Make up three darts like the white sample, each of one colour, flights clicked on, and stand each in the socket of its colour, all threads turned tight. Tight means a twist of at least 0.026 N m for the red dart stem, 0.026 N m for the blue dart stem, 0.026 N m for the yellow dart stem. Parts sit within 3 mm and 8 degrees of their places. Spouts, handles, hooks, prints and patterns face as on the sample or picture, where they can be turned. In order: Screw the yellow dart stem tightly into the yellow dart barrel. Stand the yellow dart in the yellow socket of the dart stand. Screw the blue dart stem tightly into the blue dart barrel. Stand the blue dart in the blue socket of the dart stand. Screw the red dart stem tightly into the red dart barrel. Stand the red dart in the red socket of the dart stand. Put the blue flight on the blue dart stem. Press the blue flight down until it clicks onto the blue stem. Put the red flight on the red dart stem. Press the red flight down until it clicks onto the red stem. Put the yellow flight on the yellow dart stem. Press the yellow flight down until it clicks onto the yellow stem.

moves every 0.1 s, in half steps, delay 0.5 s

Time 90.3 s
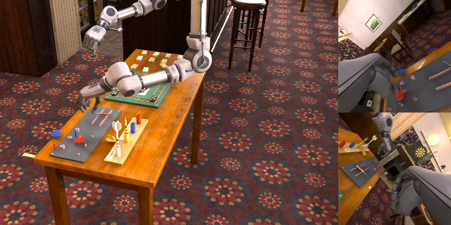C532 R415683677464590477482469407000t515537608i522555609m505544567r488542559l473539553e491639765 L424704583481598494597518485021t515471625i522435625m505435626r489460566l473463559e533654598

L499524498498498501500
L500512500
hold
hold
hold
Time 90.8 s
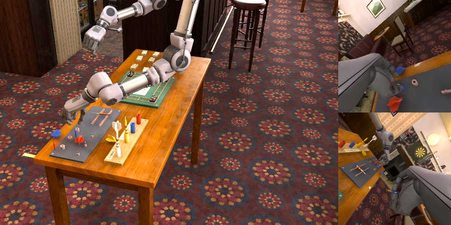C532 R414683677464590477482469407000t515537608i522555609m505544567r488542559l473539553e491639765 L409719582491600501600509502021t515471625i522435625m505435626r489460566l473463560e513653599

hold
hold
L501500497
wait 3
L500506500
L500512500
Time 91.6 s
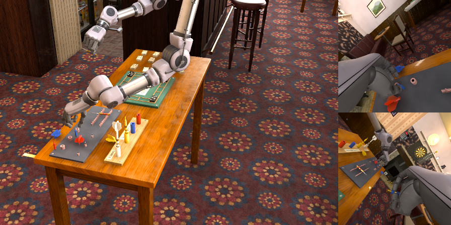C532 R415683677464590477482469407000t515537608i522555609m505544567r488542559l473539553e491639765 L409721582490599500599510502021t515471625i522435625m505435626r489460566l473463559e512653599

L500520500
L500528500
L500530500
L500524500
L500516500
L500512500
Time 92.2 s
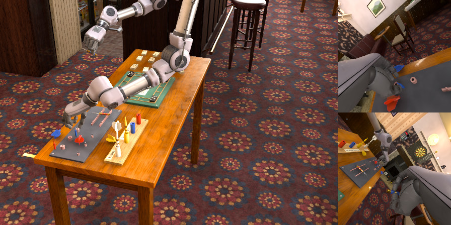C532 R415683677464590477482469407000t515537608i522555609m505544567r488542559l473539553e491639765 L409722581490599500599510502021t515471625i522435625m505435626r489460566l473463559e511653599

hold
hold
hold
Lt500495499i500502500m500505499
Lt500494499i500504500m500506499
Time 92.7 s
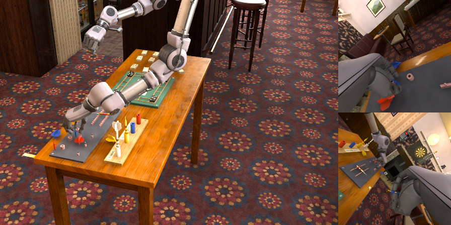C532 R415683677464590477482469407000t515537608i522555609m505544567r488542559l473539553e491639765 L409729581490599500599510502021t515471625i522435625m505435626r489460566l473463559e509652598

Lt500494500m500506500
Li500504500m500505500
Lt500497500i500504500m500505500
Lt500496500i500504500m500505500
Lt500495500i500504500m500505500
Li500504500m500505500
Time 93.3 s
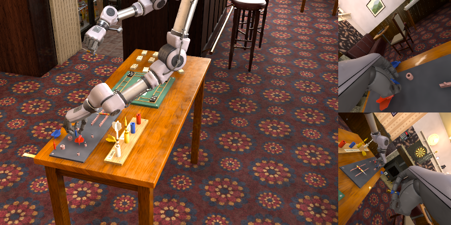C532 R415683677464590477482469407000t515537608i522555609m505544567r488542559l473539553e491639765 L409729581490599500599510502015t515468624i522437625m505439625r489460566l473463559e508652598

Lt500501499i500504500m500500499
Rt502504499i500496499l500500501 Lt500501499i500504500
Lt500496499i500501500m500503499
Lt500491498i500501499m500505499r500500499l500500499
Lt501488497i500502498m500506498r500500497l500500497
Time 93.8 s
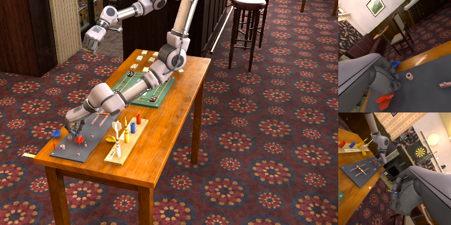C532 R415683677464590477482469407000t515537608i522555609m505544567r488542559l473539553e491639765 L409729581490599500599510502004t515463624i521442625m505445626r489460566l473463559e508652598

Lt500491498i500502499m500505498
Lt500492498i500503499m500506497r500500497
Lr500500497l500500498
Ll500500498
Lr500500497l500500498
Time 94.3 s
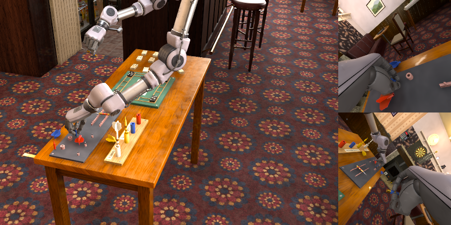C532 R415683677464590477482469407000t516537608i522555610m505544567r488542559l473539554e491639765 L409729581490599500599510502000t515461624i521446625m505446626r489460566l473463559e508652598

Lr500500497l500500498
L500498500
L500496500r500499498l500499498
L500488500
L500478500
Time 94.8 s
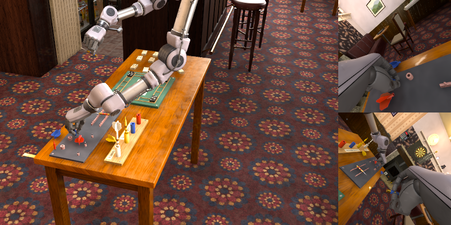C532 R415683677464590477482469407000t516537608i522555610m505544567r488542559l473539554e491639765 L409729581490599500599510502000t516460625i521446625m505447626r489460561l473462555e508652598

L500462500r500499499l500499499
L500444500
L500426500
L500416500t499492497r500499499l500499499
L497408499t499491497i500504499m500507497
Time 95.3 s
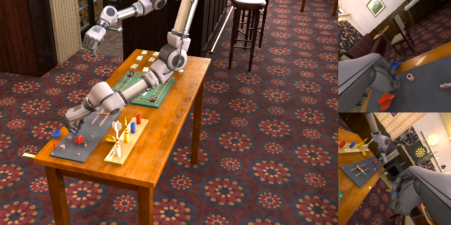C532 R415683677464590477482469407000t516537608i522555610m505544567r488542559l473539554e491639765 L409728581490599500599510502000t516460625i521446625m505447626r488459558l473462553e509652598

L500404500t499490496i500504498
L500408500t500489496i500505498m500508496
L500414500
L497424499
L497448499502500499500
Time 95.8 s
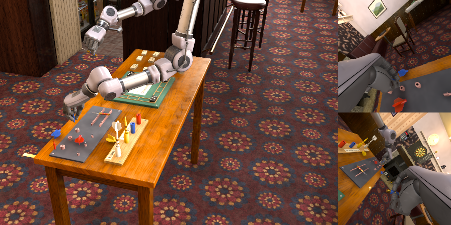C532 R415683677464591477482469407000t516537608i522555610m505544567r488542559l473539554e491639765 L409709581490599499599510502000t516460624i521446625m505446626r488457556l472460551e514653599

L500472500t499491497i500503499m500507497
L500488500t499493498i500502499m500506497
hold
hold
hold
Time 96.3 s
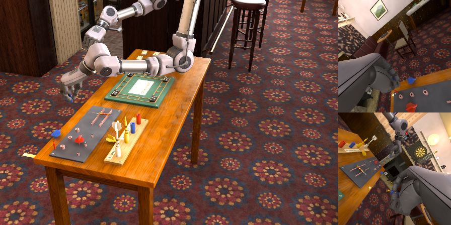C532 R414683677464590477482469407000t516537608i522555610m505544567r488542559l473539554e491639765 L409687581490599499599510502000t516459624i521447624m505447626r488457556l472460551e515653597

B500503504
B501509516
B502519533
B502528549
Rt501505498i500495497 B502534560
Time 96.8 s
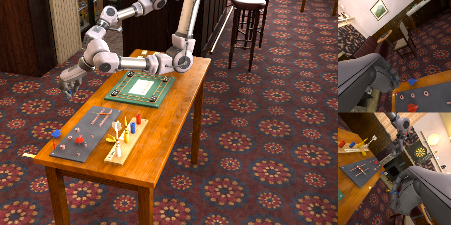C532 R415683677464590477482469407000t516537608i522555610m505544567r488542559l473539554e491639765 L409684581490600500599510502000t515460625i521447624m505447626r488457556l472460551e515653596

B502537565
B502538567
B502536562
B501531554
B501523541
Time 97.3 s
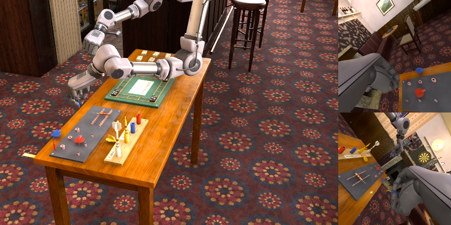C532 R417683657467590473493469405000t516537608i522555610m505544567r488542559l473539554e485639755 L422684561490600499599510513000t515460625i521447624m505447626r488457556l472460551e523653589

B501514525
hold
hold
hold
hold
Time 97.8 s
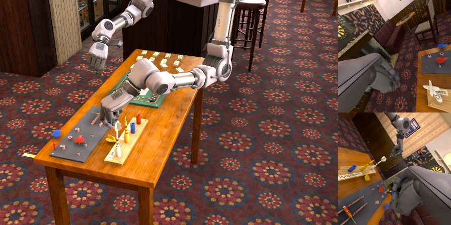C532 R430683618474590466514469406000t515537608i522554610m505544567r488542559l473539554e474639729 L456684526491600497593510535000t515460625i521447624m505447626r488457556l472460551e549653576

L502500499
hold
hold
hold
R504500488501504494500 L503500508502500506500
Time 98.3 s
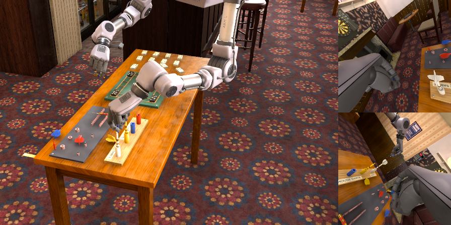C532 R432683614475590466517469406000t515537608i522554610m505544567r488542559l473539554e472639724 L460684523491600497592510538000t515460625i521447624m505447626r488457556l472460551e554653574

R508502473501510487500 L505498516505502516500
R515506454502516477500 L513498527509504528500
R522508435502522467500 L518498538513506537500
R524508424504528462500 L520500549515506545500t499491497m500507497
R527508420502532460500 L520500549515506548500t499490496m500508496
R527508420500534460500 L520500552516506549500t499489496i500503499
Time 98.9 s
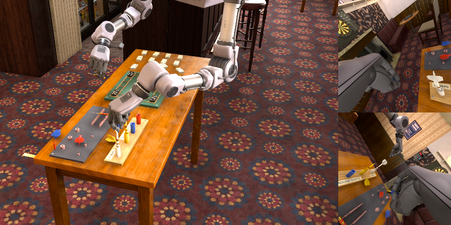C532 R432683613476591467514469406000t515537608i522554610m505544567r488542559l473539554e473639723 L461684524488599497592512538000t515460625i521447624m505447626r488457556l472460551e555653575

R526508423497536463500 L519500550516504549500
R524508424494538466500 L519504550519504550500i500504499
R527510425492538467500 L519504550519506550500t501489496m500507497
R526510430492536469500 L517504551516506549500
R522508435490534473500 L515504552516504549500
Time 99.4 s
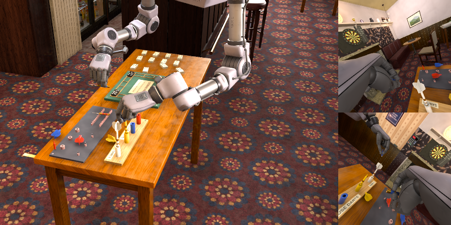C532 R439686596497596471485471405000t515537608i522554610m505544567r488542559l473539554e481651702 L463683535457590509586538536000t515459624i521446624m505447626r488457556l472460551e570654583

R517506453491526479500 L515504552516504549500
R512504471494516487500 L511504550515504548500
R505502485 L503504544512504540500
L493504536509504528500
R500500500500500500500 L480508525505504516500t499491497i500503499
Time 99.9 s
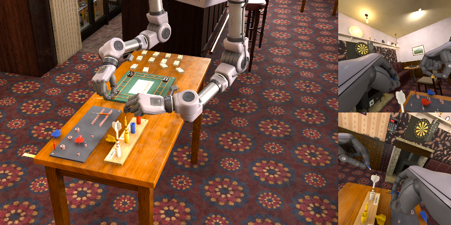C532 R447688574518591463443478421000t515537608i522554610m505544567r488542559l473539554e495654680 L468682550421556525561568541000t516459624i521447625m505446626r488457556l472460551e572655601

L473510518503502508500t499493498i500502499m500506497
L477506513
L484504508
hold
hold
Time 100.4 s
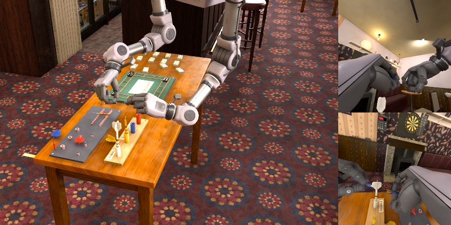C532 R449689568521588457434481428000t515537608i522554610m505544567r488542559l473539554e500654673 L468682562408522532536581547000t516459624i521446625m505446626r488457556l472460551e564655608

hold
Rm500500501r500500501
R500500500499502498500m500500502r500499502l500500501
hold
R502500499501502497500t501504498m500500502
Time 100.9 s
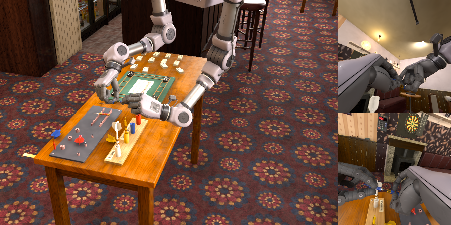C532 R449689568521588457434481428000t515537608i522554610m505544567r488542559l473539554e501654673 L464683564407520532534581548000t516459624i521446625m505446626r488457556l472460551e559654608

Rr500500501l500499501
hold
hold
L498502501491496501500
L497502502481492500500
L494502502484494501500
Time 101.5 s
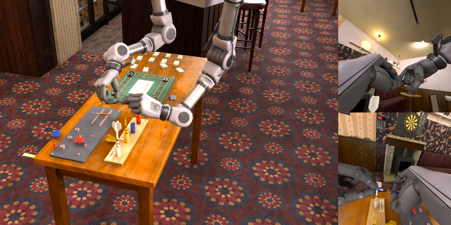C532 R450689568522588457433482428000t515537608i522554610m505544569r489541561l473539555e501654673 L464684564407520532534581548000t516459624i521446625m505446626r488457556l472460551e559655608

L492502503491498501500
L494502502
L495502503
hold
hold
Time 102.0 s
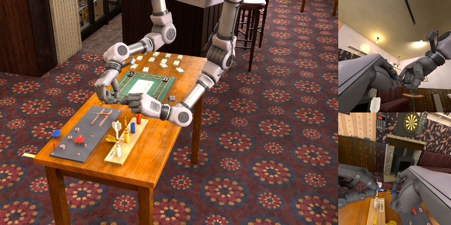C532 R450689568522588457432482429000t515537608i522554610m505544569r489541562l473538556e501654673 L463684564407522528533584543000t516459624i521446625m505446626r488457556l472460551e558654609

hold
L497500499500498500500
L496500501
L495500503500498500500
L495502503
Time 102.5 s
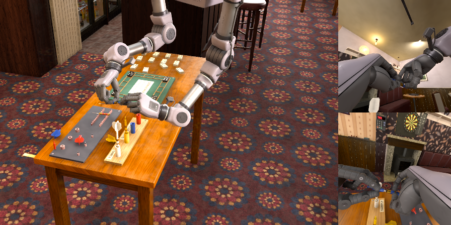C532 R450689568522588457432482429000t515537608i522554610m505544569r489541562l473538556e501654673 L462684565406522527532586540000t516459624i521446625m505446626r488457556l472460551e557654608

L497502502
L496500501
hold
hold
hold
L500502500475508509500
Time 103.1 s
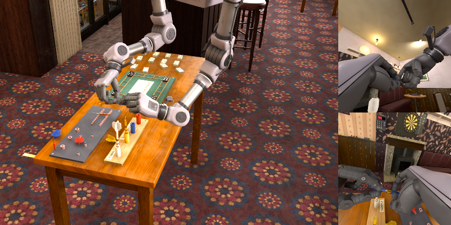C532 R450689568522588457432482429000t515537608i522554610m505544569r489541562l473538556e501654673 L461685565406522525531586541000t516459624i521446625m505446626r488457556l472460551e556654609

L500504500448516520500
L498504497426522530500t498491497
L498504497409528536500t498490496
L498502494404532539500t499489496i500503499m500507496
R500500500 L498502494404532539500m500508496
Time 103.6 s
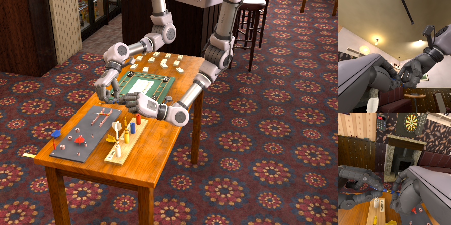C532 R450689568522588457432482429000t515537608i522554610m505544569r489541562l473538556e501654673 L460685565406522525531586541000t516459624i521446625m505446626r488457556l472460551e556654609

L498502494403532538500i500504499
L499500496401532539500t501489496
L499500496401534539500
L498498494401534539500
L497498495400532537500
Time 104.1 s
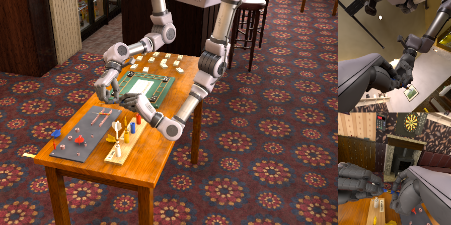C532 R450689568522588457432482429000t515537608i522554610m505544569r489541562l473538556e501654673 L460685565406516531506595471000t515459624i521446625m505446626r488457556l472460551e546654585

L498498497401530539500
L499498498403530538500
L499496498403532538500
L499496498404532537500
L497496499401530539500
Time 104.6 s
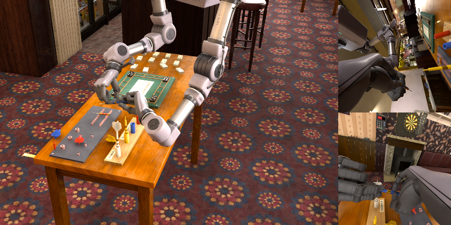C532 R450689568522588457432482429000t515537608i522554610m505544569r489541562l473538556e501654673 L460686564411516543463532413000t516459624i521446625m505446626r488457556l472460551e542650570

L498494501404530539500
L499494503405530538500
L499494503403530538500
L501496504401530539500
L501496504404528539500
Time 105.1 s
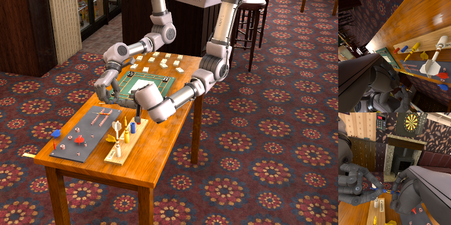C532 R450689568522588457433482428000t515537608i522554610m505544569r489541562l473538556e501654673 L460685564416527548446448434000t516459624i521446625m505446626r488457556l472460551e548652576

L501498504405528538500
L502498506417524533500
L502500503438518526500
L501500502467508515500
hold
